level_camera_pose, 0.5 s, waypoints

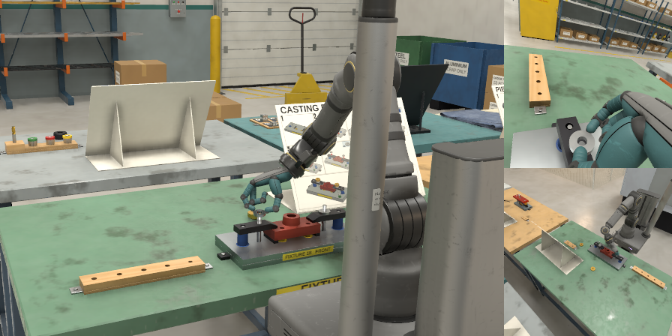R 26 485 1326, -14 87 -47, -96 -1 27, 12, tips 14 22 91, 14 56 92, 5 37 55. Base. Camera 578, 1 28 96, 100 -2 0
R507621582486587453404499527012t500500500i500500500m500500500 B500500500

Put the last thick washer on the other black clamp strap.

R507622582486587453404499527000t500504499i501496498
